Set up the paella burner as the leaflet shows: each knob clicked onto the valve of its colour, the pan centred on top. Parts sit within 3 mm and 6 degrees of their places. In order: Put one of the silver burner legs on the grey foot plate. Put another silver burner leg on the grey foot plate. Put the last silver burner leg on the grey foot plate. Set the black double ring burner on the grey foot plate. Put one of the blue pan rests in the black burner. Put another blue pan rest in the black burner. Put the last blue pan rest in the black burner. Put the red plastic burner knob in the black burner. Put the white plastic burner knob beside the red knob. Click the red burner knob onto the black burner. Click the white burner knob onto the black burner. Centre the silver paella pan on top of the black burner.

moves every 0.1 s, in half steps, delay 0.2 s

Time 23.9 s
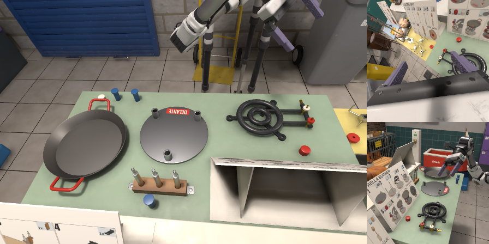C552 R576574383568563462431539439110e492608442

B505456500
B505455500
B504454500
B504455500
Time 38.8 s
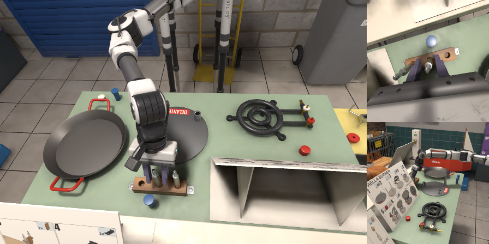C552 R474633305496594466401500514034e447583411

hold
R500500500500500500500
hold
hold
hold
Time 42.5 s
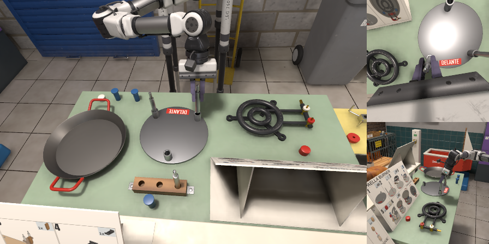C552 R504622371499594465400500503015e428584435

R500532500
R500536500
R500534500
R500520500
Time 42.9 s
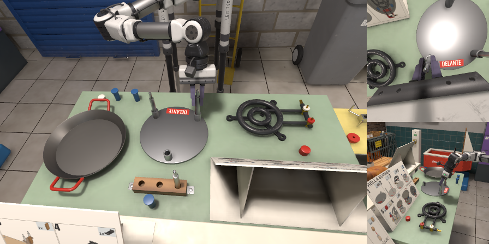C552 R504627371499594465400500503015e427586436

hold
R500502500500498500500
hold
hold
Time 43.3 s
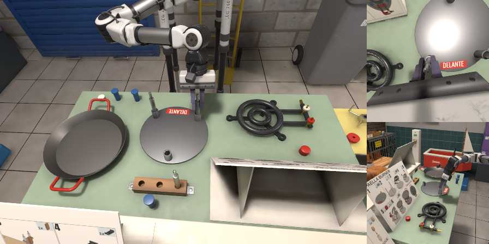C552 R504632371499594465400500503015e428589436

hold
R500502500500500500519
hold
hold
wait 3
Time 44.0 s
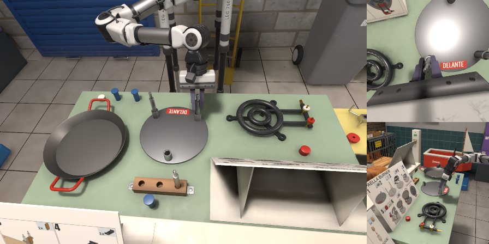C552 R504632371499594465400500502025e427589437

hold
hold
hold
R500496500
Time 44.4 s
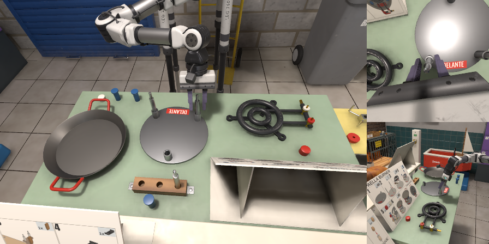C552 R504632371499594465400500502034e427589437

R500476500
R500454500
R500432500
R500424497
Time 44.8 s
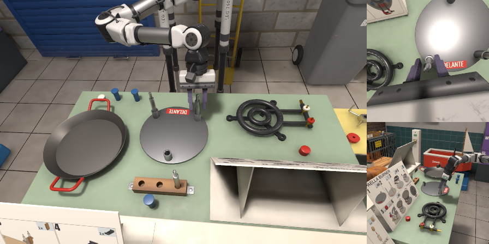C552 R504630371499594465400500503034e427588436

R495428481
R490442458
R480466427e516484472
R475486401e521492465
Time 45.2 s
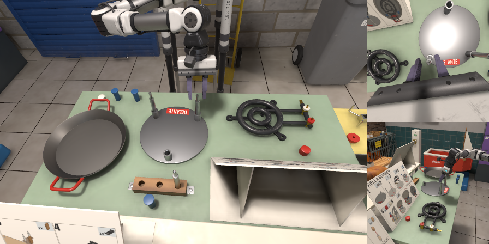C552 R504615368499594465400500502034e428579433

R470500386e529496459
R469502384500502500500e531494456
R471502385
R470502386
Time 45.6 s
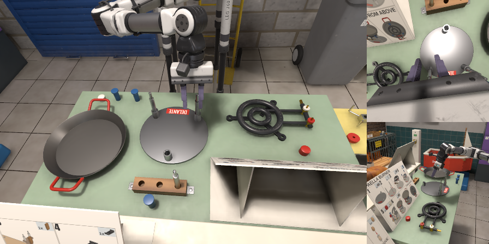C552 R499612349499594466400500503034e433577425

R469500384
R468502385
R470502389
R472502399
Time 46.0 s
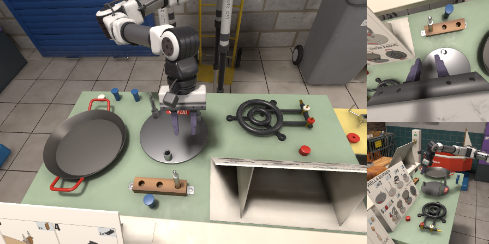C552 R494612329499594467400500503034e439576418

R480500418
R485500440
R490500468
R496500489499500502500
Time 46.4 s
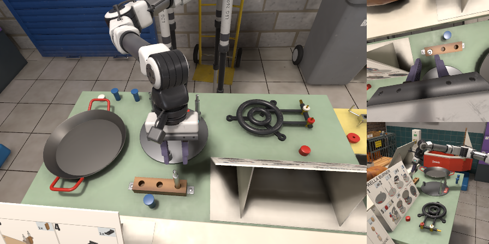C552 R489612307500594467400501503034e451573407

hold
hold
hold
hold
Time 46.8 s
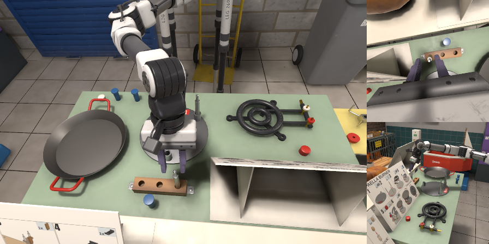C552 R488612305499594466400500503034e452572406

R500522500
R500542500
R500562500
R500568500
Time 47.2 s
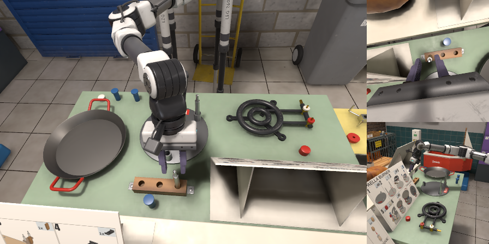C552 R488614305499594466400500503034e452573406

R502564501
R502554501
R500544500
R500536500
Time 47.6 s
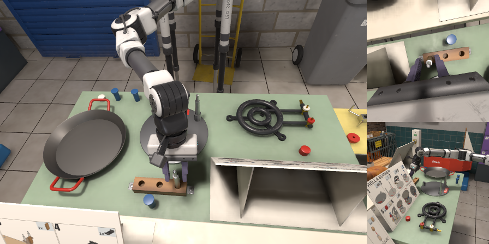C552 R488627304499594466400500503034e452579407

R500522500
hold
hold
R500498500500500500466
